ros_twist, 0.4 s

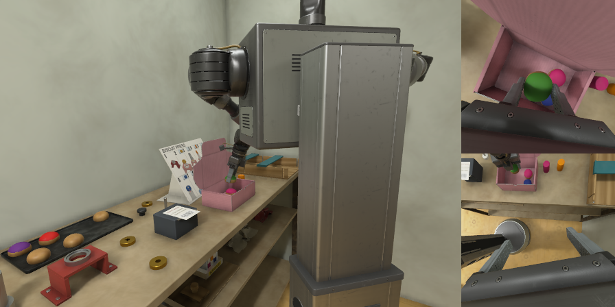R 444 -259 368, 18 38 -91, 91 -43 0, 110. L 540 130 112, 16 29 -94, 87 -49 0, 52. Base. Camera -550 334 440, 97 -18 -18, -19 -98 -3

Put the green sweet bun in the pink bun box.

right_twist: {linear: {x: 0.000, y: 0.000, z: 0.000}, angular: {x: 0.00, y: 0.00, z: 0.00}}
right_gripper: {position: 0.110}
left_twist: {linear: {x: 0.000, y: 0.000, z: -0.044}, angular: {x: 0.00, y: 0.00, z: -0.02}}
left_gripper: {position: 0.052}
cmd_vel: {linear: {x: 0.000, y: 0.000}, angular: {z: 0.000}}
